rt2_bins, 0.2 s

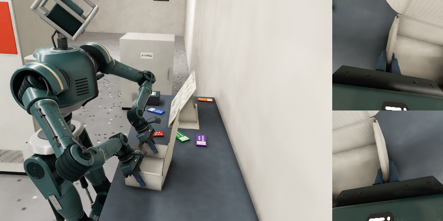R 394 -115 27, 50 -1 -87, -1 -100 0, 9. L 397 114 45, 51 -1 -86, -2 -100 0, 9. Base. Camera 627 -982 753, -15 90 -40, 98 18 4

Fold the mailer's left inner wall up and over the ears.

0 128 128 128 128 128 128 255 128 128 128 128 128 128 244 128 128 128
